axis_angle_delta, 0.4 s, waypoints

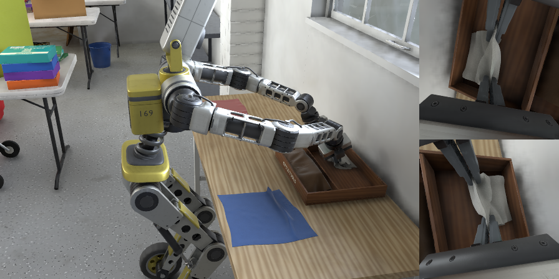R 651 -89 44, 41 38 -83, 90 -3 43, 4. L 640 6 47, 41 -25 -88, -90 3 -43, 5. Base. Camera -98 -1363 866, 17 87 -47, 98 -19 0

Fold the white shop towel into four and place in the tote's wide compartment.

right position: -1.2 0.0 -0.2; rotation: -0.25 0.97 0.00 1.4; gripper: 0.0
left position: -1.4 0.1 0.0; rotation: -0.14 0.99 0.01 1.5; gripper: 0.7
base: 0.0 0.0 0.0
